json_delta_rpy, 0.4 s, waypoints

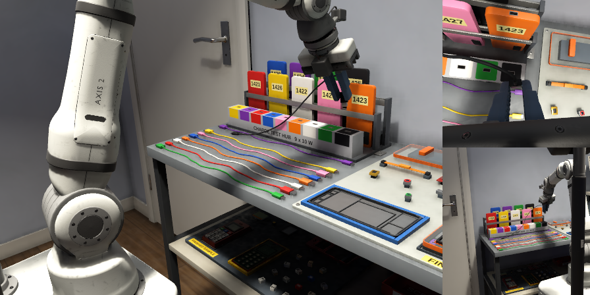R 623 -140 937, 44 -10 -89, 11 -98 16, 15. Base. Camera -181 -621 1152, 63 70 -34, 72 -69 -7

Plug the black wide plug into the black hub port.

{"arm": {"position": {"x": 16.4, "y": 1.3, "z": -39.9}, "rotation": {"roll": 8.8, "pitch": -7.4, "yaw": -9.4}, "grip": 0.00}, "base": {"forward": 0.1, "left": 0.0, "turn_left": 0.0}}
